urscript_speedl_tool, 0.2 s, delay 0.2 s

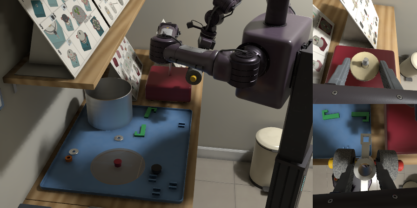R 184 731 1552, -30 95 -5, 8 7 99, 41. L 75 778 1747, 7 67 73, 100 0 -10, 55. Base. Camera 1008, 0 52 85, 100 -1 0

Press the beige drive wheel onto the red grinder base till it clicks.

speedl(in_tool([0.000, 0.000, 0.000, 0.00, 0.00, 0.00]), a=5) # right
rq_move(182) # right
speedl(in_tool([-0.125, 0.002, 0.109, 0.00, 0.00, 0.00]), a=5) # left
rq_move(152) # left
set_base([0.000, 0.000, 0.00])
